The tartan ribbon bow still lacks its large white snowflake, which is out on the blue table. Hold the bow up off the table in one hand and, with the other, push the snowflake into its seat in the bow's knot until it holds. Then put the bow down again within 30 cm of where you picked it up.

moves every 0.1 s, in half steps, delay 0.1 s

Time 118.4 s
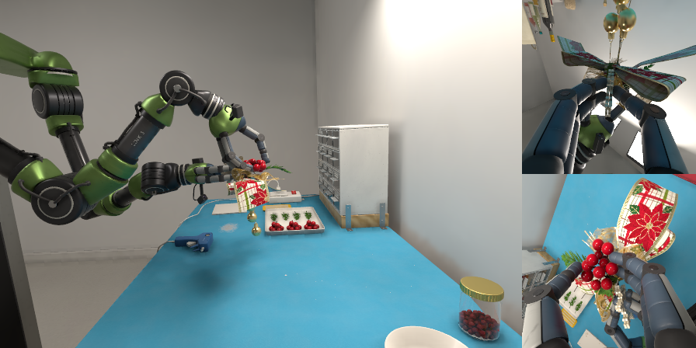C510 R490524417541590489424528442040t500453645i512509646m488512648e388534406 L477529427579492440561500580003t500511646i512491647m488491648e351558490

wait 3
Lt500494498i500506498m500506498
Lt500498499i500502499m500502499
Lt500501500i500499500m500499500
Lt500502500i500498500m500498500
Lt500503500i500497500m500497500
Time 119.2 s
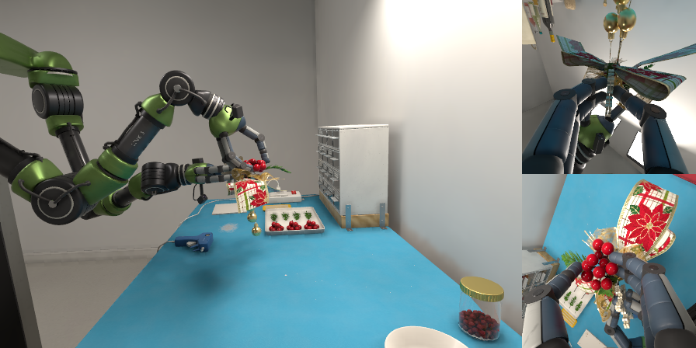C510 R490524417541590489424528442040t500453645i512509646m488512648e388534406 L477529427579492440561500580005t500512646i512490648m488491648e351558490

Lt500504500i500496500m500496500
Lt500505499i500495499m500494499
Lt500502499m500496499
Li500498499
hold
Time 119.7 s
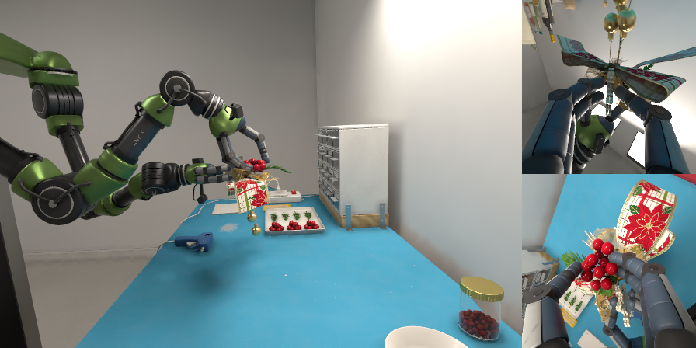C510 R490524417541590489424528442040t500453645i512509646m488512648e388534406 L477529427579492440561500580014t500517646i512486647m488486647e351558490

hold
hold
hold
hold
hold
